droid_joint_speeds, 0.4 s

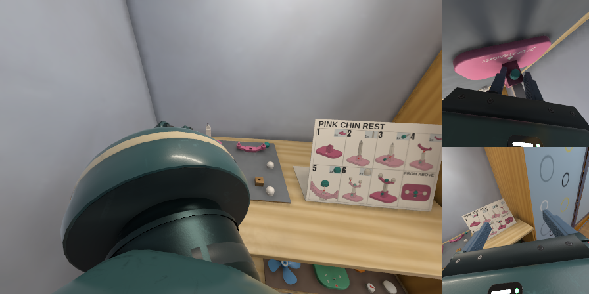R joints 16 40 18 144 -117 65 11, 428 -227 381, 86 51 -7, 51 -86 -3, 110. L joints -24 32 77 82 -106 77 84, 215 713 64, 77 13 -63, 27 82 50, 36. Torso joints 343. Base. Head 68 36. Camera 62 81 526, 30 75 -59, 93 -37 0

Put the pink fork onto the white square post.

[0.00, 0.00, 0.00, 0.00, 0.00, 0.00, 0.00, 0.00, -0.18, -0.08, 0.18, 0.28, 0.09, 0.16, 0.04, 0.67, 0.000, 0.000, 0.000, 0.000, 0.00, 0.00]
